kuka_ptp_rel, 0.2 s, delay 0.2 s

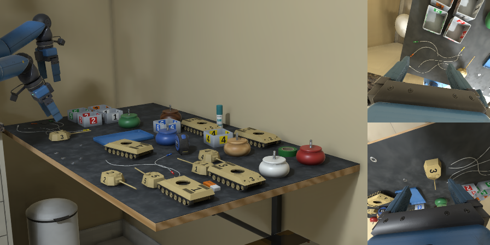R joints -55 24 66 -20 -73 52, 464 202 104, 44 5 -90, -11 99 0, 94. L joints 30 23 89 1 -108 169, 515 469 204, 8 3 -100, 33 -95 -1, 94. Torso joints 845. Base. Camera 59 -1870 557, 40 89 -23, 91 -42 -3

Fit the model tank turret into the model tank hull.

R: PTP_REL {A1 -0.05, A2 -0.08, A3 0.12, A4 -0.01, A5 -0.07, A6 0.03}
L: PTP_REL {A1 0.03, A2 0.12, A3 -0.04, A4 0.01, A5 -0.09, A6 -0.03}
SET_torso({t1 -19.0})
